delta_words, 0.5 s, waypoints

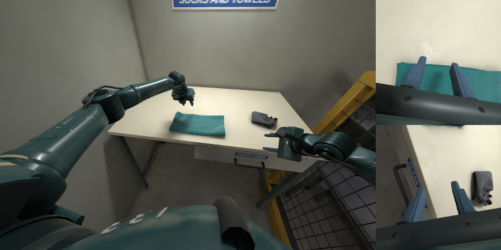R 335 405 343, -19 71 67, 19 -65 74, 45. L -1 398 633, 24 86 46, 96 -13 -26, 43. Base. Head 15 42. Camera 1309, 0 67 74, 100 0 0

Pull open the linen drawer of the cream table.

R down 1 away 1 tipaway 0 L down 1 away 1 tipaway 0 B434479557 E499500
